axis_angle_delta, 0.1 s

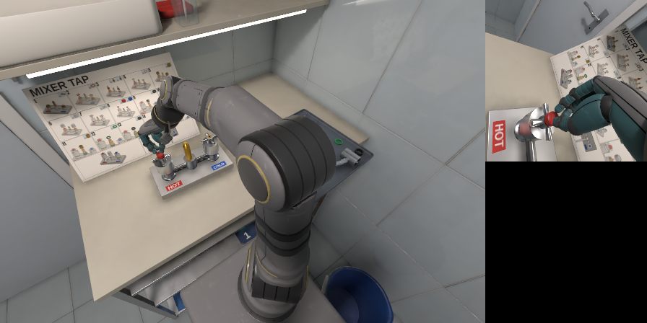R 484 73 145, 0 0 -100, 77 64 0, 4, tips 12 31 104, 20 48 106, 5 48 105. Base. Head -34 50. Camera 3 115 591, 53 -36 -76, -56 -83 0

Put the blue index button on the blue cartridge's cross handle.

position: -0.1 -0.7 1.4; rotation: -0.01 -0.01 -1.00 3.3; gripper: 2.6; thumb: 0.1 -1.1 0.0; index: 0.0 1.2 0.0; middle: 0.0 1.1 0.0
base: 0.0 0.0 0.0
head: -0.1 0.0
